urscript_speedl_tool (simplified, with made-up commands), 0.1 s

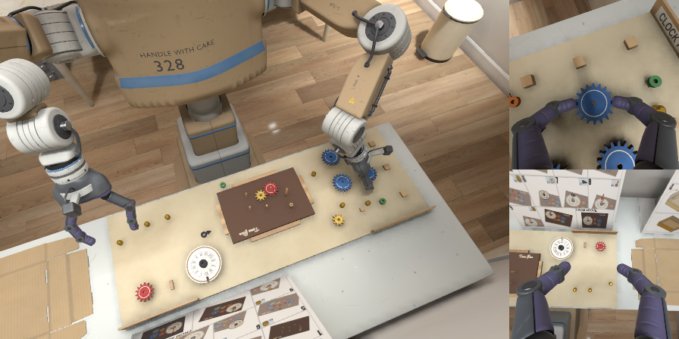R -304 582 149, 17 87 -47, -94 0 -34, 72, tips 0 -44 146, 0 44 147. L 334 805 384, 50 86 1, 1 0 -100, 49, tips 0 33 134, 0 -33 132. Base. Camera 1651, -2 90 44, 100 2 0

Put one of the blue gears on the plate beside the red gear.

right: speedl(in_tool([0.000, 0.000, 0.000, 0.00, 0.00, 0.00]), a=5)
right: rq_move(109)
right: set_thumb([0.000, 0.000, 0.000])
right: set_index([0.000, 0.000, 0.000])
left: speedl(in_tool([0.002, 0.004, 0.005, 0.00, 0.00, 0.00]), a=5)
left: rq_move(185)
left: set_thumb([0.000, 0.000, 0.000])
left: set_index([0.000, 0.000, 0.000])
set_base([0.000, 0.000, 0.00])
